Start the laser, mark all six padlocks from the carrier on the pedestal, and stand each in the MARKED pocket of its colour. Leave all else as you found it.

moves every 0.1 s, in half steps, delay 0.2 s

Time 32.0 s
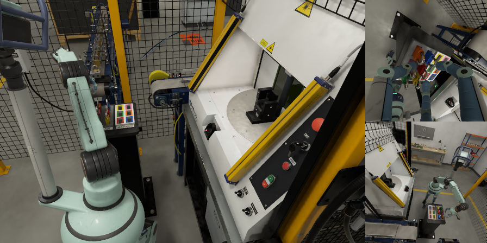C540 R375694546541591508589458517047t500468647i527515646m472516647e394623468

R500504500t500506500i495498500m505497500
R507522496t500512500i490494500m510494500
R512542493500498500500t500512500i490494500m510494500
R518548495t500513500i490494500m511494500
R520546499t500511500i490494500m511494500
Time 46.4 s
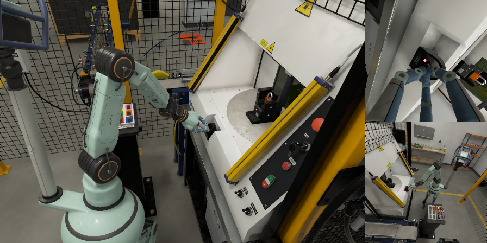C540 R536704477575564515563423513000t500493647i507504647m494504647e448595434

R505506502
R501500502t500515491i480488486m520489486
R490490498t500526481i467481469m533481469
R476476497t500533475i461478459m539477458
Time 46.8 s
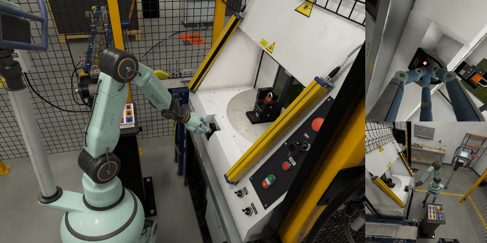C540 R537705477575564515563423513000t500493646i506504647m494503647e450595435

R467460497t500532475i462478459
R464446496501500497500
R462434497502500495500t500531476i463478460
R465430498501500493500t500530476m537479459
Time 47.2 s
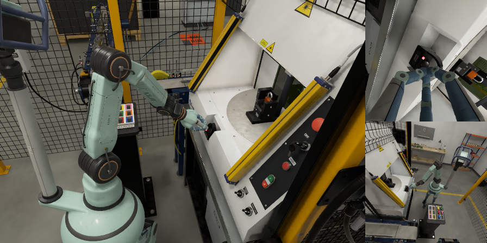C540 R531696477576563516562423513000t500495645i505503646m495503646e441591429

R479424502501500493500t500525481i468481468m533481468
R497420506503500492500t500520486i474484477m527485477
R516420509502500490500t500513490i482488484m520489484
R533426512501502488500t500507494i489492491m512494491
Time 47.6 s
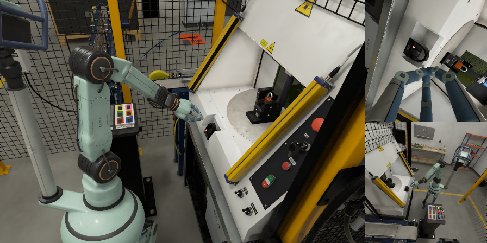C540 R526679477579559517557419512000t500495645i505503646m495503647e431587418

R539436513502502490500t500501498i498497497m503499497
R538444512502500490500t500501499i499498498m502500498
R529458507503500492500t500501499
R519472506502500495500
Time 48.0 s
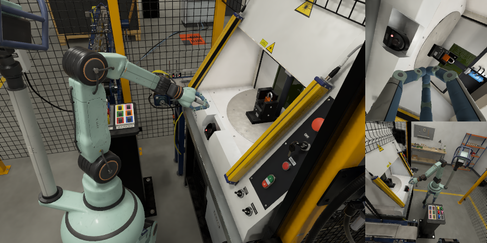C540 R534665479583553517551415511000t500492645i507503646m494504646e430587416

R509486504t500498501i501499501m500501501
hold
hold
R500500500t500501500i498499500m501500500
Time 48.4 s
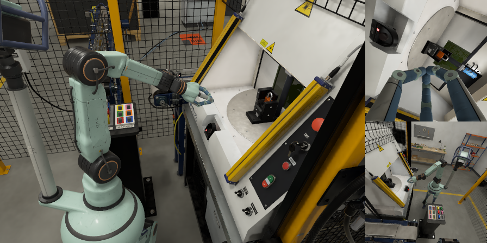C540 R536661480585550517549414510002t500490646i509503647m494505647e430587416

R497502499i497499500m501499500
R489518497499500503500t500498500i500501499m500500499
R478538493499500507500t500510494i484492489m516491489
R469558489498500510500t500522485i471484474m529483474
R463572486498500513500t500530477i464480461m535480461
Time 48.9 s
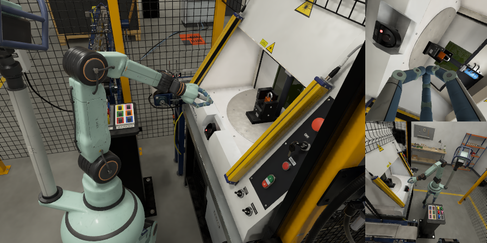C540 R534665479583553517551415510000t500491645i507502646m495504646e430587416

R464576487496500514500t500523483i469484471m529483471
R468580487497500515500t500517488i476487479m522486480
R486578491498500513500t500510493i483491487m515490488
R505574497497500508500t500504497i491495493m507494494
